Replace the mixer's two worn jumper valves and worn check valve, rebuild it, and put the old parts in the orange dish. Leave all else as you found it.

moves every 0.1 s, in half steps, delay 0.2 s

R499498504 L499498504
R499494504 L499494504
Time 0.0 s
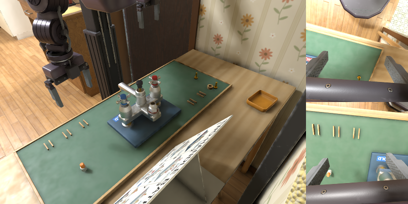C541 R432604375500600500557500582110e384496420 L493584480500600500557500582110e518470539

R499480502e503486497 L499482502e499484496
R499464502e503468497 L501466503e500468494
R499452504e501460498 L501454504e499458497
R498448506e500458500 L499450504e497458501
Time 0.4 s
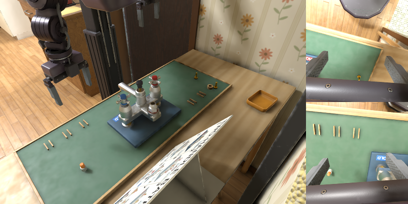C541 R432601375500600500557500582110e384495420 L493581480500600501557500582110e518469540

R499450504e503460499 L499452504e498460499
R499456502e503462497 L499456502e499460497
R501460503e504464495 L499460502e499462496
R501460503e503464497 L499462502e499462496
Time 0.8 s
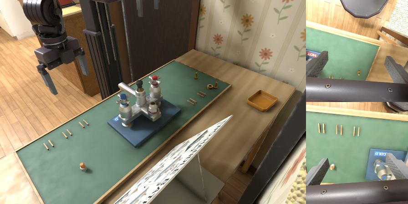C541 R432590375500600500557500582110e383485421 L493571480500600500557500582110e518459541

R499462504e501466496 L499464504e500464494
R499468504e502468494 L499470504e501466490
R499480504e503478492 L499482504e500476487
hold
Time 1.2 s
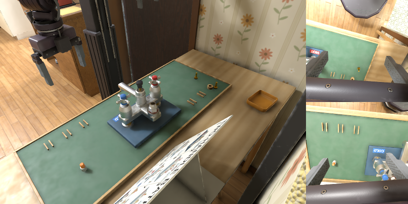C541 R432583375500600500557500582110e384476420 L493563480500600501557500582110e518450540

hold
hold
hold
hold
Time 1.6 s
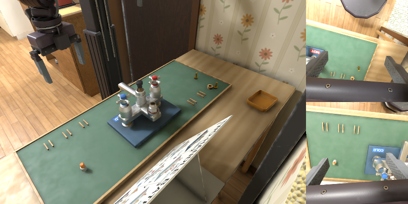C541 R432581375500600500557500582110e384473420 L493561480500600501557499582110e518447539

R499498504 B501497498
B503490493
B507481486
B510472480
B512464474
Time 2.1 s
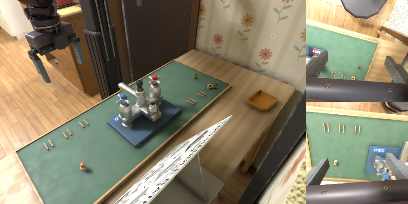C541 R430580374500600500558500582110e382473418 L492561478500600500558500582110e517447537

B513458469
B515453466
B516451464
L500498506 B516451464
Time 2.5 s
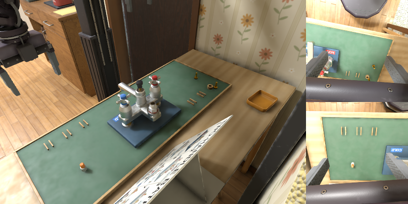C541 R413581359500600500564500577110e369473407 L483561458500600501564500577110e512447515

B515451464
B514454467
B513459470
B512465474
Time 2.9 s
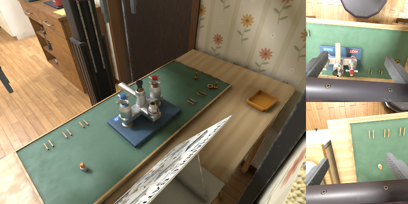C541 R386581341500600500572500569110e348473394 L467561431500600501572499569110e503447485

B509473480
B506482486
B503491493
hold
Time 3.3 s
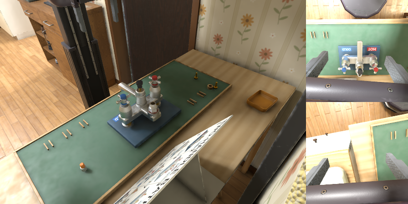C541 R365581329500600501578499563110e332473386 L453561413500600501578499563110e494447464

hold
hold
hold
hold
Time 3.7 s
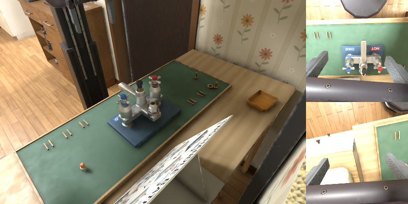C541 R363580329500600500578500562110e329473385 L452561411500600500578500562110e493447461

hold
hold
hold
L506500506500498500460
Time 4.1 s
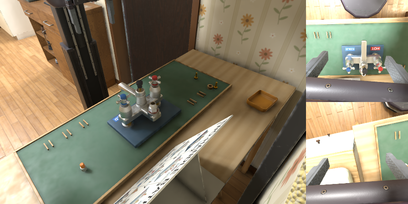C541 R362581328500600501578500562110e329473385 L451561410500600501578499562110e492447461

L521512507500488500460
L540524512500478500460
L560534517500470500500
L574542519498466499500
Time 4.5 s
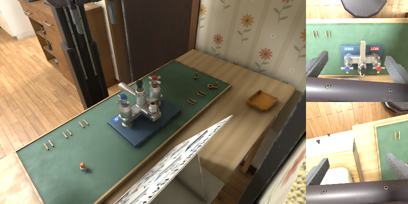C541 R363581329500600500578500562110e329473385 L453562411500600501576499565110e493447461

L583548523498462499460
R501498504 L585548523500460500467
L587550524500460500500
L588550522498458499500e567548513
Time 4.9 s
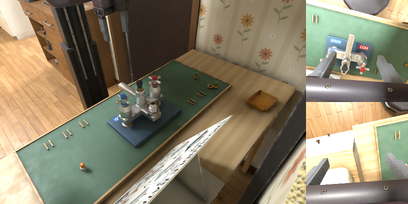C541 R363581328500600500578500562110e329473385 L469572415500600500557500582071e503452462

L586550522498456499500e588570522
L587550524500456500500e590584534
L587550524500456500500e581588541
L581546522501456498500e569586545
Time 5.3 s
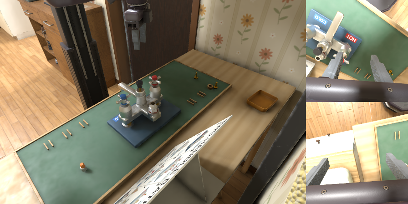C541 R363581328500600500578500562110e329473385 L488583419500600500527500596052e519463466

L571542521501458498500e554580544
L564536518498460499500e540572544
L554530515498462499500e527556537
L547526512501466498500e520546528
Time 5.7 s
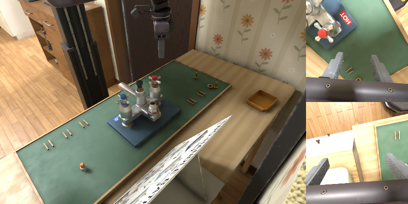C541 R363581328500600500578500562110e329473385 L506594423499600501493499600052e535482477

L537520509501470498500e514540520
L526514509500474500500
L514508507498484499500
hold
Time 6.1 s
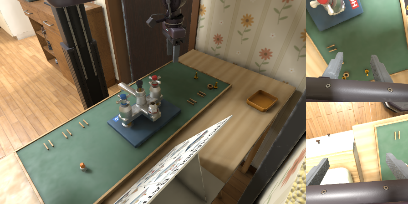C541 R363581328500600500578500562110e329473385 L517600425500600500467500594052e540493485

hold
L499498502500500500500
hold
hold
